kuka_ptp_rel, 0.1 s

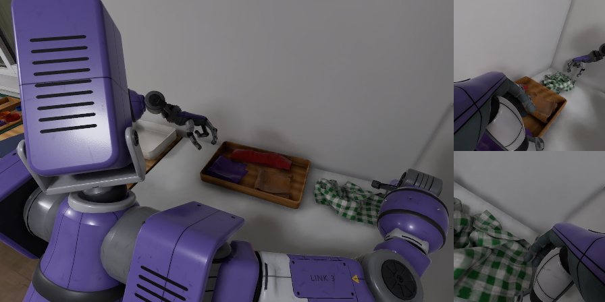R joints 84 64 -39 59 70 -57 -6, 595 -569 848, 1 -5 -100, 99 -15 2, 47, tips 15 16 124, 24 77 126, 6 78 126, -10 40 66. L joints 128 51 -97 98 133 -41 8, 520 39 986, -39 -59 -71, -82 57 -3, 40, tips 15 -19 124, 24 -74 125, 6 -75 125, -10 -40 66. Torso joints 342. Base. Camera -55 -314 1468, 71 34 -61, 41 -91 -3

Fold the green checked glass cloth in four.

R: PTP_REL {A1 0.63, A2 -0.96, A3 -0.23, A4 -1.64, A5 -0.59, A6 -0.03, A7 -0.19}
R: GRIP(47.0)
